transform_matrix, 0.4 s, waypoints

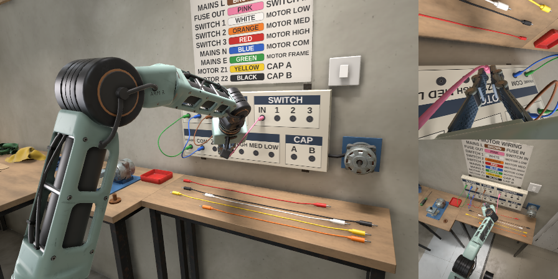R 683 50 157, 63 43 -64, -57 83 0, 11. Base. Camera -86 -352 412, 83 50 -23, 50 -86 -6
matrix: -0.529 -0.565 0.633 0.683 -0.364 0.825 0.432 0.050 -0.766 -0.002 -0.643 0.157; gripper: 0.011
base: 0.000 0.000 0.000

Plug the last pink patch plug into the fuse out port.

matrix: -0.587 -0.296 0.753 0.684 -0.184 0.955 0.233 0.030 -0.788 -0.002 -0.615 0.220; gripper: 0.000
